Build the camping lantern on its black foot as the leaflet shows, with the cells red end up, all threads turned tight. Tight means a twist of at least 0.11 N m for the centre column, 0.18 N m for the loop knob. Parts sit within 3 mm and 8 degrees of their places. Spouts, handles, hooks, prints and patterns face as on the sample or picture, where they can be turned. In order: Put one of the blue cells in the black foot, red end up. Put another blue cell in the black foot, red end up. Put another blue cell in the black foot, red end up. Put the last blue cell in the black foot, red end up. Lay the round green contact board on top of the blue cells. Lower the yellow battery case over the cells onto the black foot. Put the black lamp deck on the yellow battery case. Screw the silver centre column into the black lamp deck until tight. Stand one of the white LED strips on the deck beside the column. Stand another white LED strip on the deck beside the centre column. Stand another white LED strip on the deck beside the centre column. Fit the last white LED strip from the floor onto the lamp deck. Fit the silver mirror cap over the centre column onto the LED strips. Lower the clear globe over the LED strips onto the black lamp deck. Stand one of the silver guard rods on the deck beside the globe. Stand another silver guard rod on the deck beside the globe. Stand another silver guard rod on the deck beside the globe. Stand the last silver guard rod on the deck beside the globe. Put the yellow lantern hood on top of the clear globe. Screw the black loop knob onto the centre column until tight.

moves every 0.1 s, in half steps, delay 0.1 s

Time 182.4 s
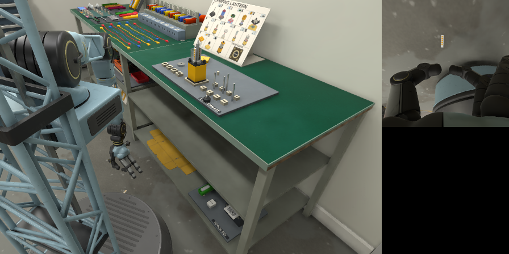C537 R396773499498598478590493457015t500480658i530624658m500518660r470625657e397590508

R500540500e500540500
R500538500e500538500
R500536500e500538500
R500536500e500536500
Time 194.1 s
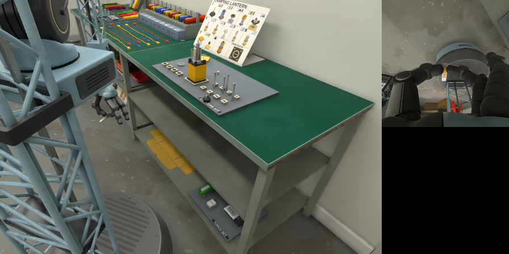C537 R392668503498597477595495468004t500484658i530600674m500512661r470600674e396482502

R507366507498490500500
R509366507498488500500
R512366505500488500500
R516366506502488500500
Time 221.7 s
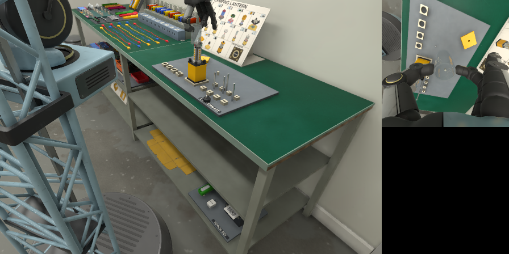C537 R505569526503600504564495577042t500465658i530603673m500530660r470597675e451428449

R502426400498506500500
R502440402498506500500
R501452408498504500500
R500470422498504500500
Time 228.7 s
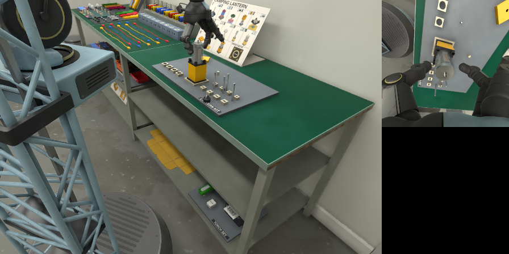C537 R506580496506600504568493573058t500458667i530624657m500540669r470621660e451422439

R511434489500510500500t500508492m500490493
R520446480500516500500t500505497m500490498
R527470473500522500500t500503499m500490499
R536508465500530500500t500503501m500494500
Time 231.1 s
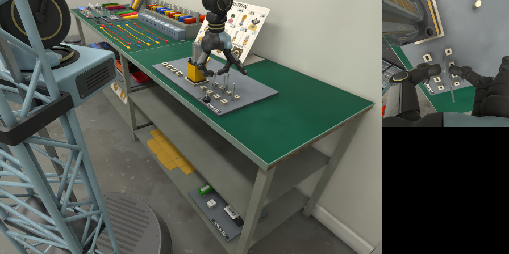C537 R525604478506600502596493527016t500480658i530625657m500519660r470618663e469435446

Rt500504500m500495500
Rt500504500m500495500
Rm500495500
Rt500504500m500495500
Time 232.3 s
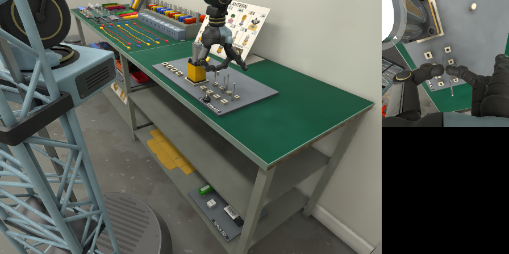C537 R525597478507600502596493527001t500485657i530613666m500510659r470612668e465431444

R500498500i500492505
Ri500493504r500495503
Ri500492504
R500486502
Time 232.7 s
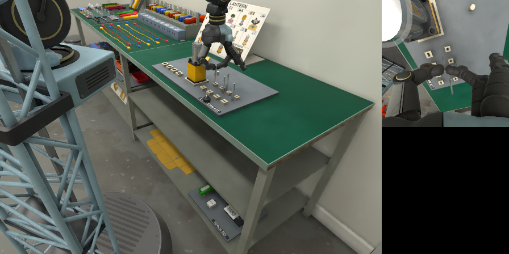C537 R525597478506600502596493527001t500485657i530604672m500510659r470606671e465431443

R502470504i500494503r500497502
R509446515500504498500i500494503
R515432528500508498500
R525424555498514500500r500500499
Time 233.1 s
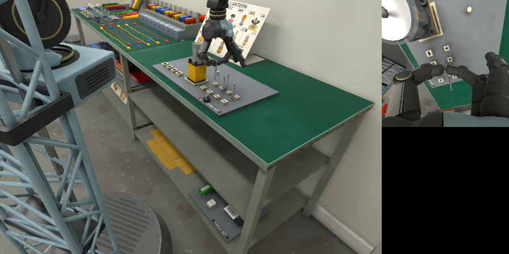C537 R526589480507600503596492526001t500485657i530597676m500510659r470603673e460427441

R526426579498520500500
R517440594498526500500r500500499e473506533
R499456594498528498500m500491495r500496502
R478474580498530498500r500493503
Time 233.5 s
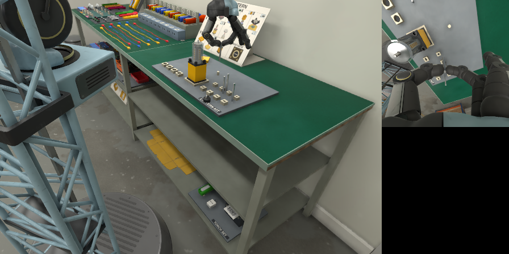C537 R529575496507600500599493510001t500485657i530595676m500510659r470602673e454428448

R457486564498530498500
R438496540500528498500
R426504519500524498500
R428512501500518500500
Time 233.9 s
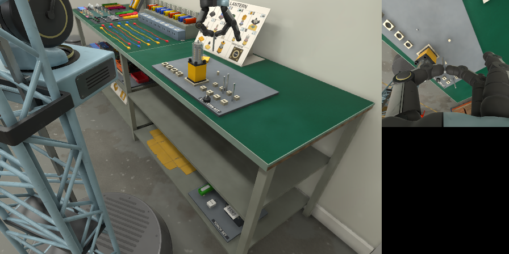C537 R520573507509600498599491490001t500485657i530595676m500510659r470595676e444428453

R441518490500512500500
R461520484500508500500
R478518484
R489510491
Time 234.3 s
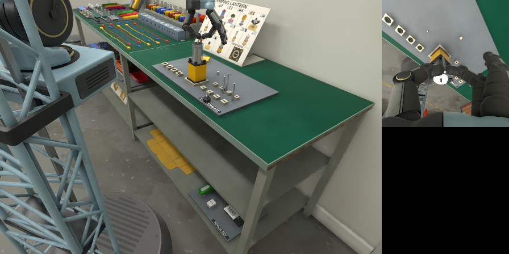C537 R509576505509600497598491481001t500485657i530595676m500510659r470595676e439427453

hold
hold
hold
R500502500
R500504500
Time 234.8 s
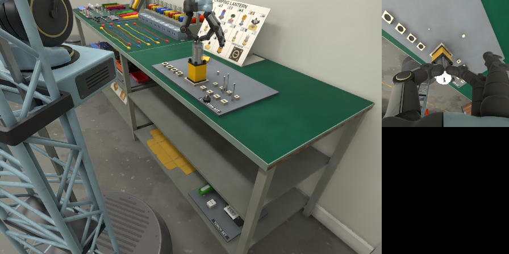C537 R508577504509600497598491482001t500485657i530595676m500510659r470595676e439427453

R500506500
R500508500
R500508500
R500508500
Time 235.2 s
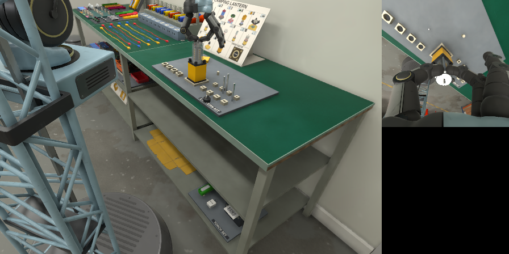C537 R508579504509600497598491482001t500485657i530595676m500510659r470595676e440427454

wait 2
R500500500
hold
R500502500
R500506500
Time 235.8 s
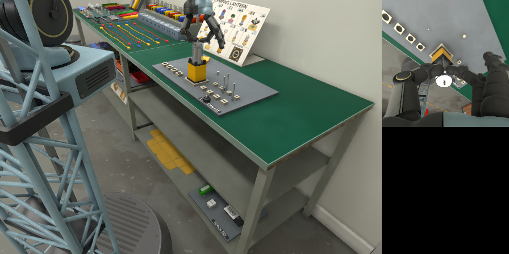C537 R508580504509600497598491482001t500485657i530595676m500510659r470595676e440428454

R500510500
R500512500498502500500
R500510500
hold
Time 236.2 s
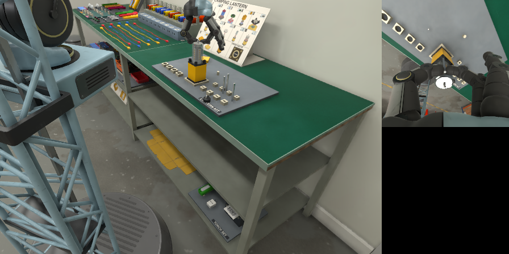C537 R508582504509600496598491481001t500485657i530595676m500510659r470595676e441429456

hold
hold
hold
hold
hold
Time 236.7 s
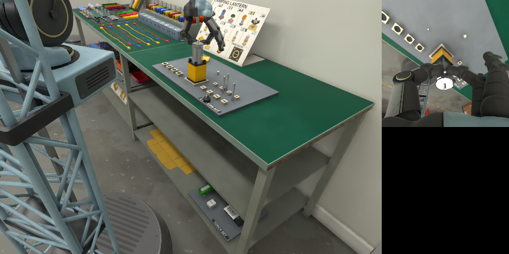C537 R508582504509600496598491481001t500485657i530595676m500510659r470595676e441429456

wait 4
Rt500503499m500495497
Rt500501500m500499500
Rt500499500m500501500
hold
Rt500498500
Rm500501500
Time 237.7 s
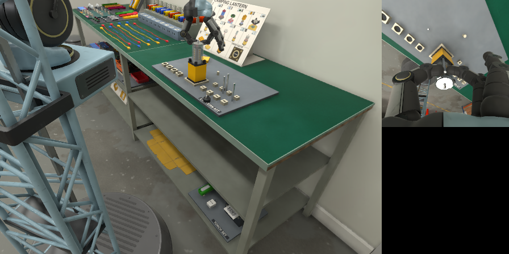C537 R508582504509600496598491481004t500484657i530595676m500512659r470595676e441429456

Rt500495500m500504500
Rt500493500i500514492m500508500r500514493
Rt500495500i500517491r500520489
Rt500498501i500517490m500504501r500520488
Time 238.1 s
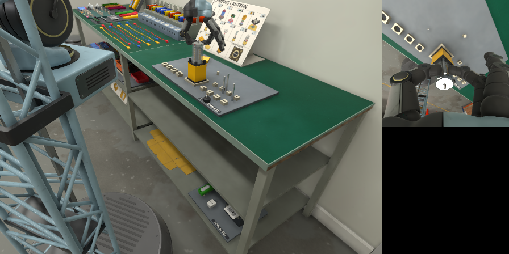C537 R508582504509600496598491481016t500479657i530605671m500518659r470606671e441429456

Ri500516489r500516489
Ri500513490r500511491
Ri500511491
Rr500504496
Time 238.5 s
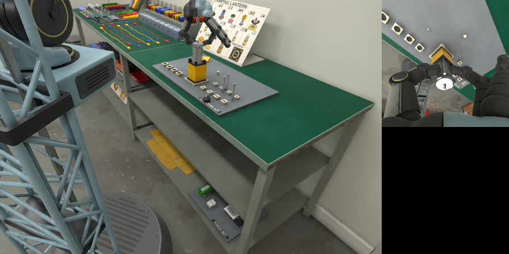C537 R508582504509600496598491481017t500478658i530622660m500519660r470622659e441429456

hold
hold
R500492500500498500500
R500478500
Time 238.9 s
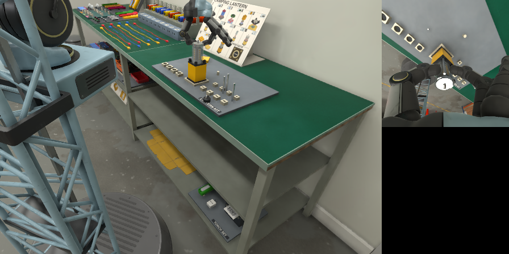C537 R508582504509600496598491481017t500479658i530624657m500519660r470624657e441429456

R500460498500488500500
R503440494500472500500
R507432487500452500500
R514434477502432500500
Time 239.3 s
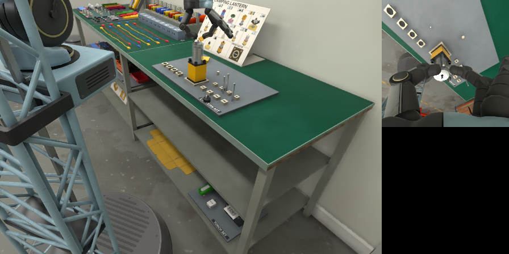C537 R509571503510600498600490500017t500479658i530624657m500519660r470624657e439423448

R519446472500420502500
R521458468500418502500
R519468468500420502500
R520476464500424502500
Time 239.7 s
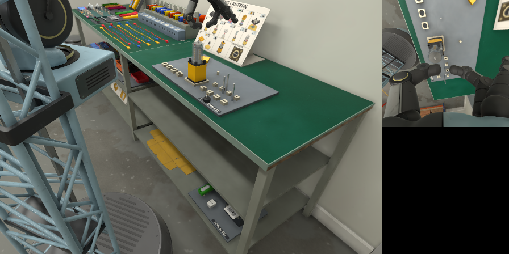C537 R513561497509600504583491554017t500479658i530624657m500519660r470624657e443417434

R524480464500426502500
R526484464500426502500
R524488464500426500500
R524490462500426500500
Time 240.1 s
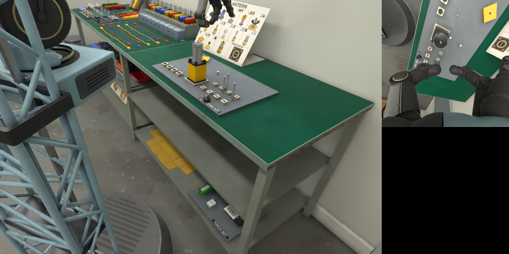C537 R517558490505600507544491589017t500479658i530624657m500519660r470624657e448415425

R524492462498428502500
R526496462498428502500
R526500462500426502500
R524504462500424500500
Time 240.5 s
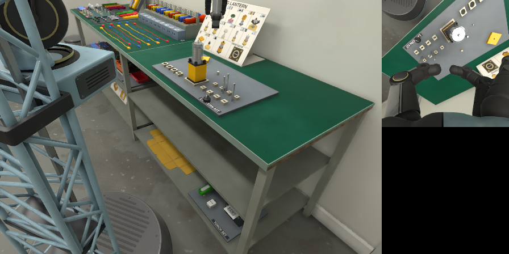C537 R523557482501600508493492599017t500479658i530624657m500519660r470624657e453415418

R524506462500422500500
R524514462498420500500
R526522462498418500500
R526538464498414500500
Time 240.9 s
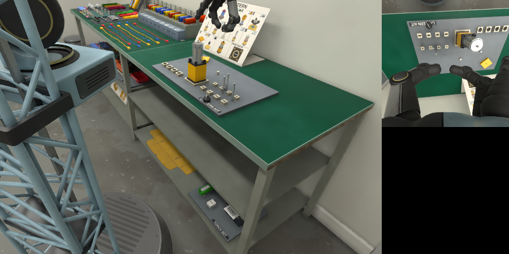C537 R528559474497600506440493580017t500479658i530624657m500519660r470624657e460417413

R523552466498412500500
R519576472498416500500
R514596477500426500500
R509606487500446500500
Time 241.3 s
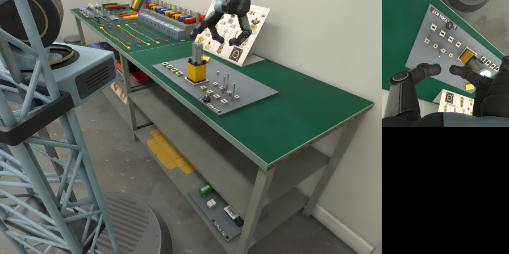C537 R532574469494600503406493532017t500479658i530624657m500519660r470624657e474424412

R505604492500466500500
R500586498500482498500
R500566498500490498500
R498544500
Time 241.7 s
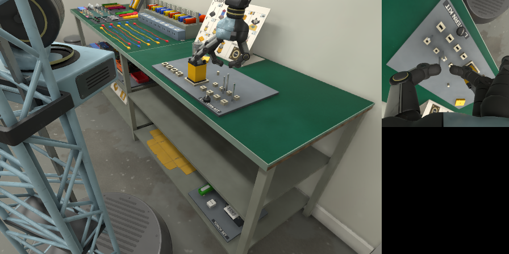C537 R533592467494600502401494515017t500479658i530624657m500519660r470624657e485433416

R498532500
R500524500
R500522498
R500522500
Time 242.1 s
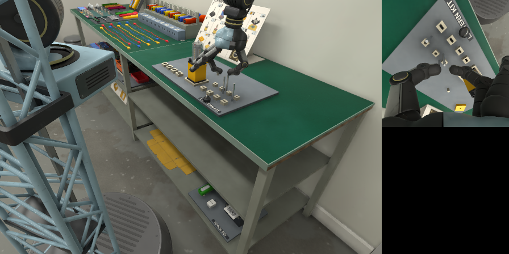C537 R532598467494600501401494515017t500479658i530624657m500519660r470624657e489436417

R500522500
R500520500
R500518500
R500512500
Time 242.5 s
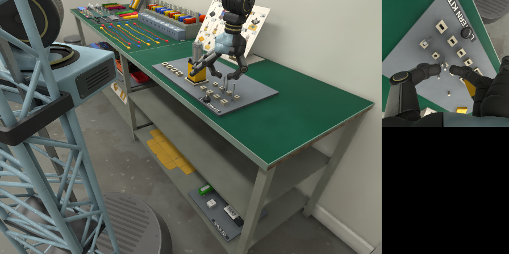C537 R532603467494600502401494515017t500479658i530624657m500519660r470624657e491438419

R500506500
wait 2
Rt500501500m500499500
Rt500505500m500495500
hold
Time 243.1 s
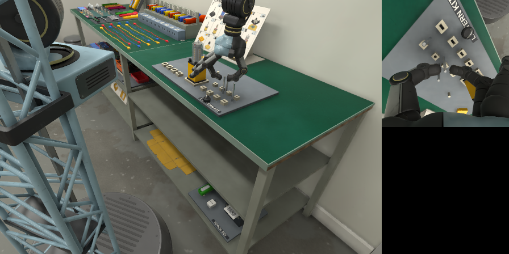C537 R532604467494600502401494515017t500479658i530624657m500519660r470624657e491439419

Rt500505500m500495500
Rt500504500m500495500
Rt500504500m500495500
Rt500504500m500495500
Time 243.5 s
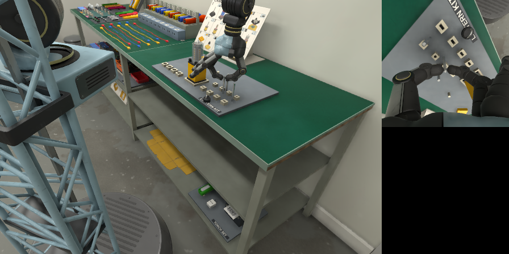C537 R532604467494600502401494515005t500484658i530624657m500513660r470624657e491439419

Rt500500499m500498499
Rt500502497i500496503m500495496r500497503
R500498500t500504496i500493506m500491494r500494505
R500486500t500505496i500492506m500490494r500493506
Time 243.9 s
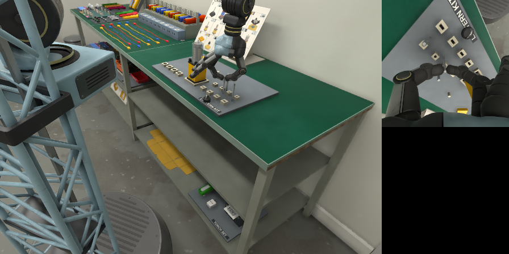C537 R533603467494600502401494515002t500485657i530621660m500511659r470622659e491439419

R500474502t500506497i500492506r500492506
R498468500i500492506r500492506
R498472500i500492505r500492506
R500482498i500492505r500492505
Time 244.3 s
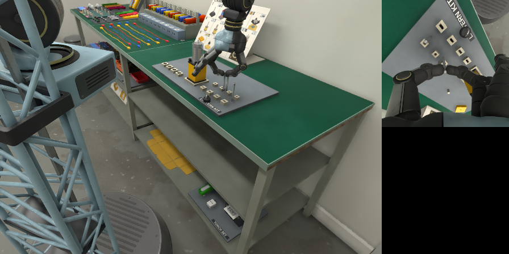C537 R532598468494600502401494515001t500486657i530612667m500510659r470613666e488435417

Ri500492505r500492505
R500500500i500492505r500492505
Ri500492505r500492505
R498496502i500491504r500492504
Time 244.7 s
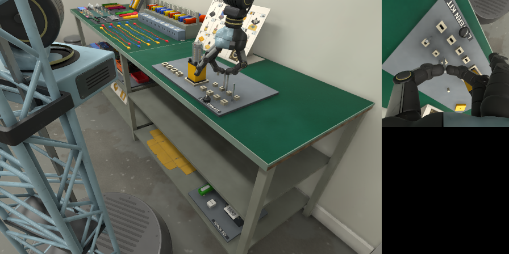C537 R532597467494600502401494515001t500486657i530602673m500510659r470603672e488435417

R496486504i500492504r500493504
R489470507
R472450515r500496502
R453436523500502502500
